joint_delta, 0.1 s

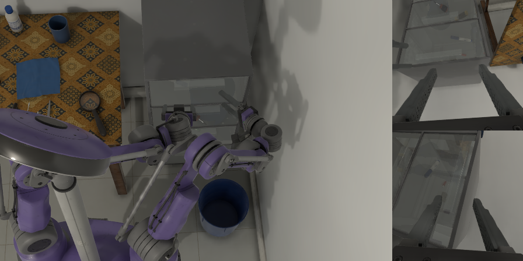R joints 41 34 139 78 86 -5, 475 -345 224, 67 68 -31, 22 22 95, 55. L joints -58 11 110 -49 70 75, 378 -200 322, 67 8 -73, -12 99 0, 75. Torso joints 264. Camera -385 -280 1875, 41 1 -91, 10 -99 4

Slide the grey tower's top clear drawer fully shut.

R505496500501506499500
